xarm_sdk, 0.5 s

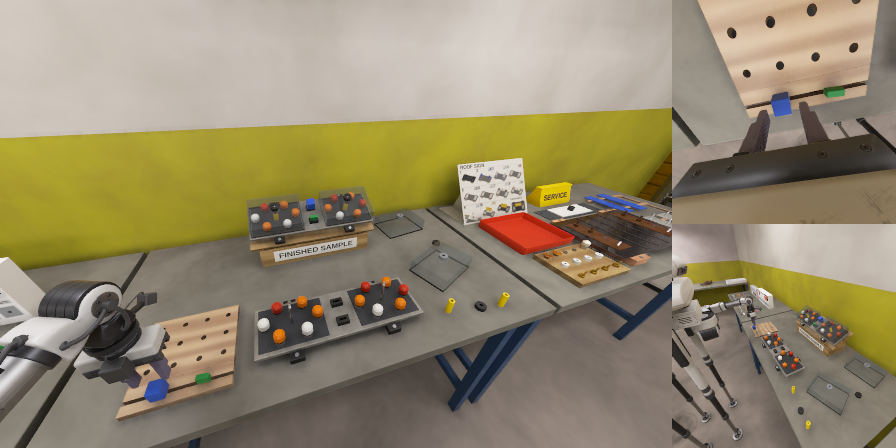R 575 270 81, 0 0 -100, 0 -100 0, 42. Base. Camera 255 -26 582, 81 -25 -53, -29 -96 0
arm.set_servo_cartesian([575.4, 270.0, 81.2, -180.0, -0.1, 0.2])
arm.set_gripper_position(325)
base.move(0.0, 0.0, 0.0)

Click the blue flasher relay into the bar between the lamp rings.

arm.set_servo_cartesian([573.6, 274.3, 74.8, -179.7, 0.2, 0.0])
base.move(-0.1, -0.1, 0.0)
